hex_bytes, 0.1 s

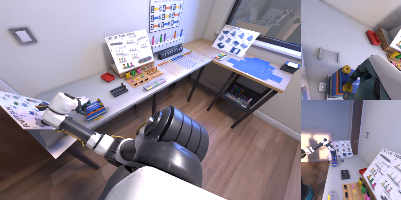R -380 547 391, 0 100 1, -22 -1 98, 6, tips 14 32 124, 16 60 125, 7 45 63, -10 43 56, -22 42 51. Base. Head -69 47. Camera 647, 3 74 67, 100 -3 0

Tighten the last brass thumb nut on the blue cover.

800800800800800800FFF800800800800800800800800800800800800800800800800800800800800
